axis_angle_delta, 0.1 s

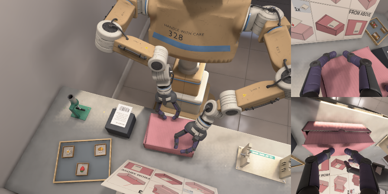R 414 -4 137, 36 24 -90, -18 97 18, 25, tips 0 -21 146, 0 21 146. L 533 78 112, 60 -40 -70, -22 -91 34, 16, tips 0 17 146, 0 -16 147. Base. Camera 801 101 1060, -43 -23 -87, -32 94 -9

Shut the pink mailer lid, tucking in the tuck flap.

right position: 0.7 0.0 -2.1; rotation: 0.58 -0.81 0.12 0.3; thumb: 0.0 0.0 0.0; index: 0.0 -0.1 0.0
left position: -3.1 0.7 2.3; rotation: -0.08 0.99 0.12 14.6; gripper: 0.6; thumb: 0.0 -0.5 0.0; index: 0.0 0.6 0.0
base: 0.0 0.0 0.0
